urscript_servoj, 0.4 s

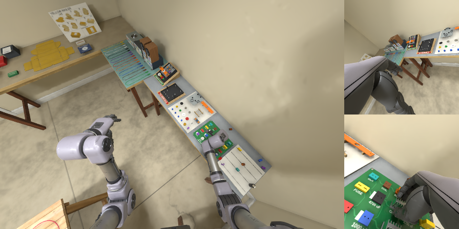R joints -3 2 77 -38 -57 80, 425 -377 48, 7 -2 -100, 48 -88 5, 23, tips 15 28 124, 22 65 126, 5 66 125, -12 41 61, -27 39 55. L joints 8 -1 139 2 -106 -9, 427 265 373, 6 6 -100, -99 15 -5, 96, tips 15 12 123, 26 -105 124, 5 -106 125, -16 -106 122, -40 -102 103. Torso joints 738. Base. Head -6 64. Camera 221 -6 930, 43 -4 -90, -10 -100 0
servoj([-0.0578, 0.0410, 1.3394, -0.6599, -0.9874, 1.3918]) # right
rq_move(193) # right
set_thumb([0.015, 0.028, 0.124]) # right
set_index([0.022, 0.065, 0.126]) # right
set_middle([0.005, 0.066, 0.125]) # right
set_ring([-0.012, 0.041, 0.061]) # right
set_little([-0.027, 0.039, 0.055]) # right
servoj([0.1375, -0.0164, 2.4217, 0.0303, -1.8567, -0.1607]) # left
rq_move(0) # left
set_thumb([0.015, 0.012, 0.123]) # left
set_index([0.026, -0.105, 0.124]) # left
set_middle([0.005, -0.106, 0.125]) # left
set_ring([-0.016, -0.106, 0.122]) # left
set_little([-0.040, -0.102, 0.103]) # left
set_torso([0.738])
set_base([0.000, 0.000, 0.0000])
set_head([-0.0994, 1.1220])

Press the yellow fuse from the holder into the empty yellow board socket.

servoj([-0.0854, 0.0604, 1.4640, -0.6004, -1.0720, 1.3161]) # right
rq_move(196) # right
set_thumb([0.015, 0.028, 0.125]) # right
set_index([0.023, 0.066, 0.125]) # right
set_middle([0.005, 0.065, 0.126]) # right
set_ring([-0.012, 0.040, 0.066]) # right
set_little([-0.027, 0.038, 0.059]) # right
servoj([0.1371, -0.0175, 2.4217, 0.0295, -1.8563, -0.1615]) # left
set_base([0.000, 0.000, 0.0002])
